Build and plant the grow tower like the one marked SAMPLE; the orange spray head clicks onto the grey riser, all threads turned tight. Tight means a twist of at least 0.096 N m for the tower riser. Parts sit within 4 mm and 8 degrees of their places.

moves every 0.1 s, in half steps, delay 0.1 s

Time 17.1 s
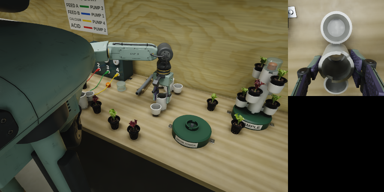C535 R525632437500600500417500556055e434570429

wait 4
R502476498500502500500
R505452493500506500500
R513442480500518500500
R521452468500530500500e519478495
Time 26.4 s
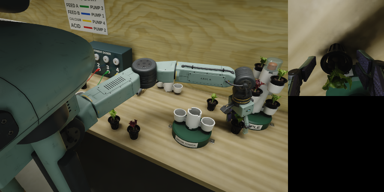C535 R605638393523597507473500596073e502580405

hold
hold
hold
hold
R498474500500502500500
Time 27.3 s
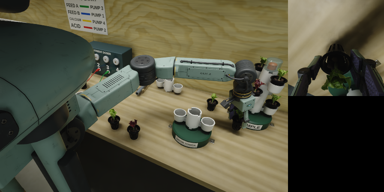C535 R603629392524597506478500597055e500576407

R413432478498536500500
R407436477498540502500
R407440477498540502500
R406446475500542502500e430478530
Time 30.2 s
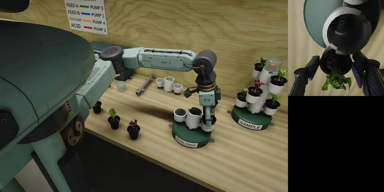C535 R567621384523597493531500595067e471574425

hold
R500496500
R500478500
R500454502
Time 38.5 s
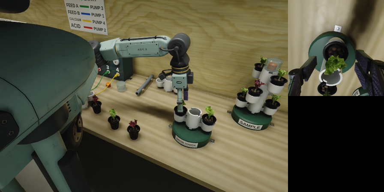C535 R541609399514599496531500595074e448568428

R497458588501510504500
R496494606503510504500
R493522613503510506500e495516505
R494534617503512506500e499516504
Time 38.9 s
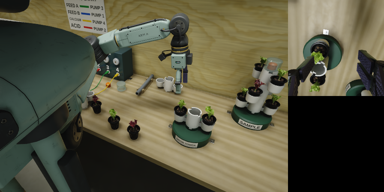C535 R540598415511599496536500593082e448565428

R495534612505512505500e507520505
R495534612505512505500e513520504
R495534612505512505500e521516503
R495534611505512503500e525514502
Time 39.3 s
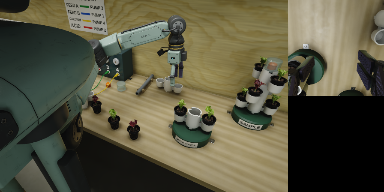C535 R539605439507600497544500590082e449569429

R495536612505512503500e528514499
R495536612505512505500e540512495
R495534611505512505500e552510493
R496532608505510505500e560510486
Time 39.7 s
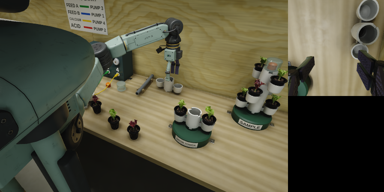C535 R538611462503600497552501585082e456572428

R496528594505508503500
R498522569505508503500
R499514543
R501506520
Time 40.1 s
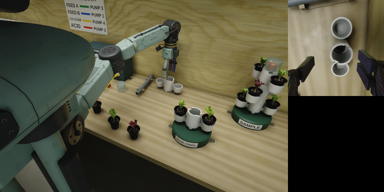C535 R538617481500600498558501582082e469574425

R501502506
hold
hold
R506516497
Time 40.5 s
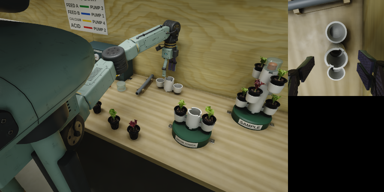C535 R538618483500600500558500581082e472574424

R511534492
R512552490
R509558492
R505550495
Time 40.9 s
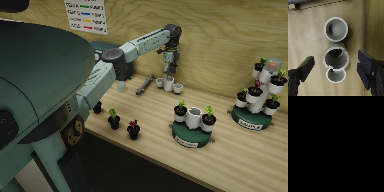C535 R539624482500600500558500581082e471578425

R502538498
R500520500
R500508500
hold
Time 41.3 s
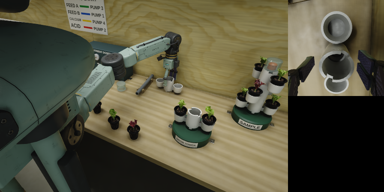C535 R540632481500600500558500581082e469582426

R500498500500500500467
hold
hold
hold
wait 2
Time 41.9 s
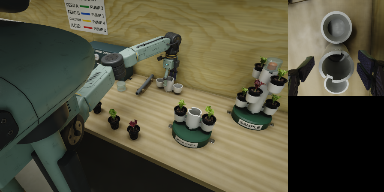C535 R540632481500600500558500581082e469582426

hold
hold
hold
hold
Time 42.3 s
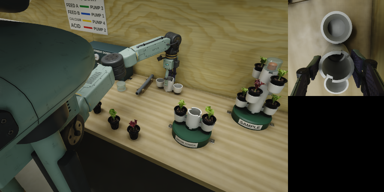C535 R540632481500600500558500581056e469582426

hold
R500500500500500500493
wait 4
R500476498e502480498
R501452494500498500500
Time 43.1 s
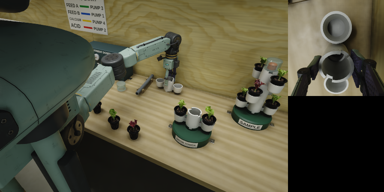C535 R540632481500600500558500581055e469582426

R505430471500490500500
R510428441500480500500
R512432419500470500500
R514440406498464500500e466468502
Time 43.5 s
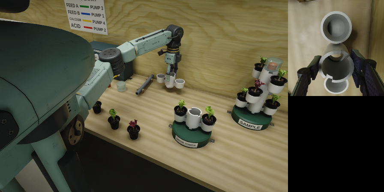C535 R541620475500600500552500585055e467576426

R516444402498464500500e473466498
R517444398498464500500e483468497
R517444398498462500500e489472494
R515446400498462500500e499470492
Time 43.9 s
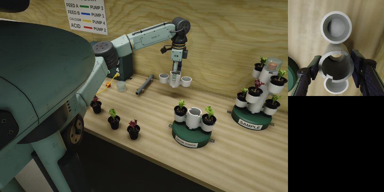C535 R544608455500600501529499596055e461569426

R516446402498464500500e502468489
R517446398498462500500e508464486
R519446395498462500500e513464483
R519448395498462500500e517464481
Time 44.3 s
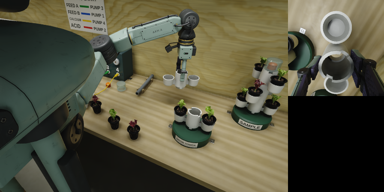C535 R547597435500600501503499600055e461562424

R519452395498462500500e519462479
R518456393498462500500
R518464391498462500500
R517480398498462500500
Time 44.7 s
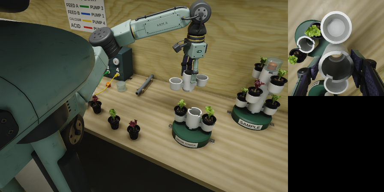C535 R550587413500600500476499597055e465554420

R516514406500464498500e518484485
R513548425500472500500e511498494
R506562454498482500500
R503554481
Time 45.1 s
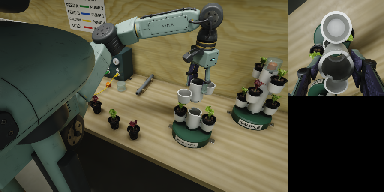C535 R553589394500600501453499588055e469551417

R501532496
R500510500
hold
R500500500
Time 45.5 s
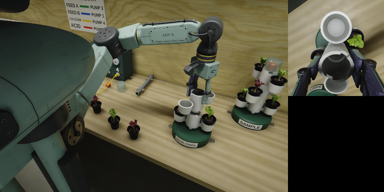C535 R553597391500600500450500586055e469554418

hold
R500504500
R500508502
R500512502
R500512502
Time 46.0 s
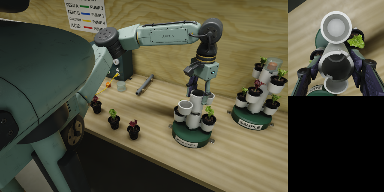C535 R554598391500600500450500587055e469555419

R500510502
R500510500
R500512500
R500512500
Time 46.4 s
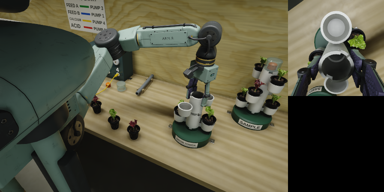C535 R554601391500600500450500587055e469556419

R500510500
R500510500
R500510500
hold
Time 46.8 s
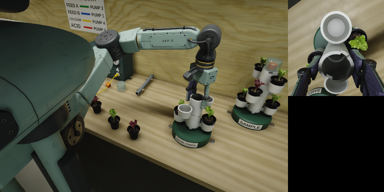C535 R554603391500600500450500587055e469557420

R500502500
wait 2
R500504500500500500519
Re496494499
hold
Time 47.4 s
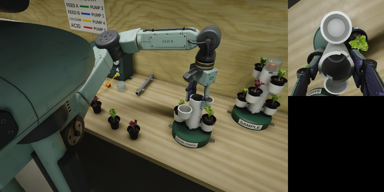C535 R554604391500600500450500587060e469558420

hold
hold
hold
R500494500
R500474500
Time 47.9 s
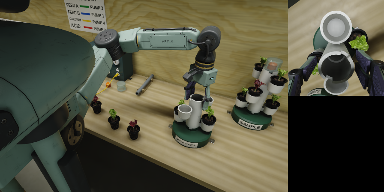C535 R554604391500600500450500587075e469557420

R492456499
R465448496
R434454493498500502505
R409472491497500505500e427484513
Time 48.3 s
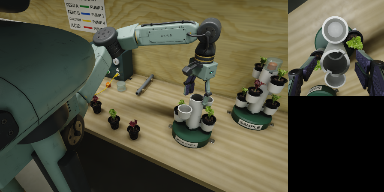C535 R551596391500600500450500587075e467554419

R395494490497500507500e416492517
R392518488497500507500e414506519
R396534487495500507500e416518519
R397546489495500507500e416528517
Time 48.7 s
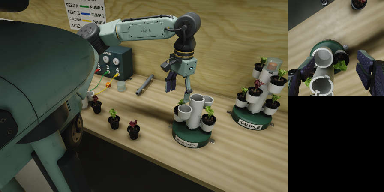C535 R531594389497600499450500586080e450552423

R399550489495500507500e417530512
R403554488495500509500e419534510
R405558490495500509500e422536505
R407560490495500507500e419540502
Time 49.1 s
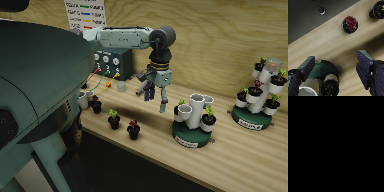C535 R510604387493600496450500586080e433558426

R413558491495500505500e422536495
R427550490497500505500e436536495
R446538493499502504500e455530496
R473518497e477512496
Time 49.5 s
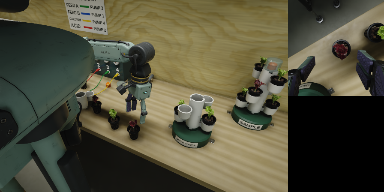C535 R492616385490599493450500586080e416566425

R490506500498500502500
hold
hold
R503524506
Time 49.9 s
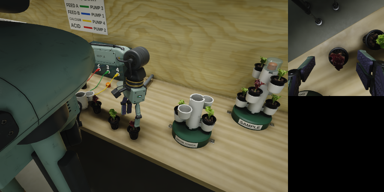C535 R488618385488599493450500587080e413568425

R506550513
R506570513
R503574508
R500564502
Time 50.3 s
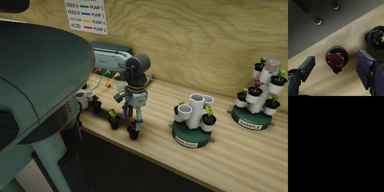C535 R489627387488599492450501587080e413573426

R500550502
R500526502502500500500
R500508500
hold
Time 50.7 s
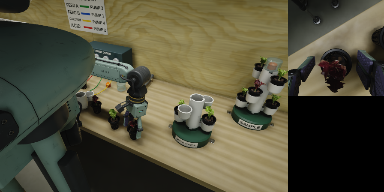C535 R489638388488599493450500587080e413578427

R500498500500500500472
R500500500
hold
hold
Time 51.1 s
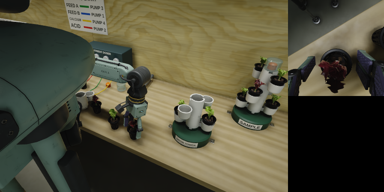C535 R489637387488599493450500587077e413578427

hold
hold
hold
hold
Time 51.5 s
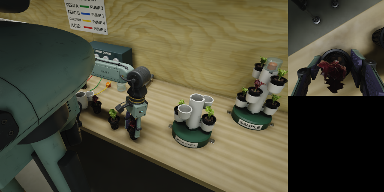C535 R489637387488599493450500587055e414578427

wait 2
R500478500
R502454502e499472496
R516432509e511458496
R534420519
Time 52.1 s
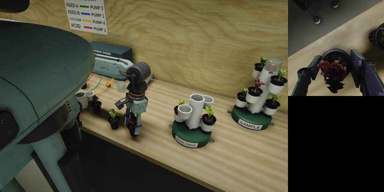C535 R490631388488599493450500587055e413576427

R553416525
R562420532
R569422535
R571422535
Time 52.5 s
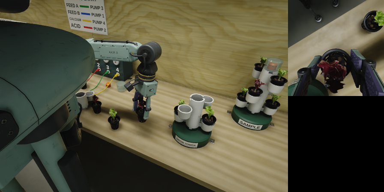C535 R501614393488599493450500587055e422567427

R571422533e564458495
R571426533e563458491
R574428532e571460488
R578434527
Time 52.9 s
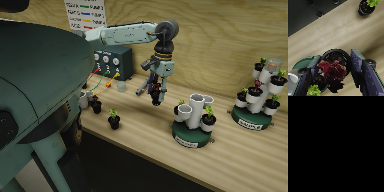C535 R516598400487599492450500587055e436559426

R585440522
R592446517
R599460507
R603472499e600482467
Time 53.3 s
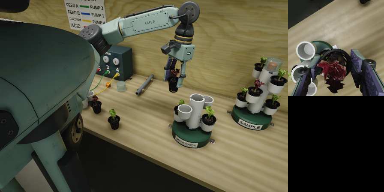C535 R534585404487599492450500587055e454553422

R607488488e601488460
R606502482e600500458
R602520478e594514459
R588536483e579520466
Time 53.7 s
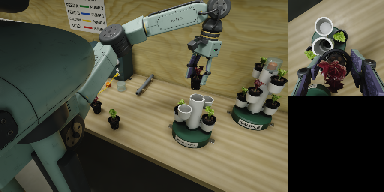C535 R556583401487599492450500587055e476551414

R559544488e548522482
R530544495
R510530498
hold
